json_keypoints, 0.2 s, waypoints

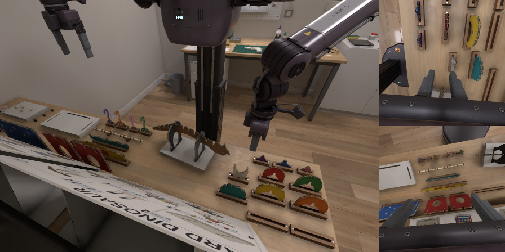R 412 -302 425, 0 0 -100, 0 100 0, 110. L 347 324 165, 0 0 -100, 100 3 0, 28. Base. Camera 798 323 586, -68 -36 -64, -43 90 -5
{"right": {"points": [412.7, -302.2, 544.9, 412.4, -367.0, 424.8, 412.5, -237.0, 425.0]}, "left": {"points": [347.7, 324.1, 284.7, 371.4, 324.5, 164.7, 323.5, 323.1, 164.8]}, "base": [0.0, 0.0, 0.000]}

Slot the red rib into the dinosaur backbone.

{"right": {"points": [412.5, -301.9, 544.9, 412.2, -366.8, 424.9, 412.3, -236.8, 425.0]}, "left": {"points": [347.3, 370.1, 268.0, 370.9, 371.0, 147.9, 323.1, 368.3, 148.0]}, "base": [0.1, 0.0, 0.000]}
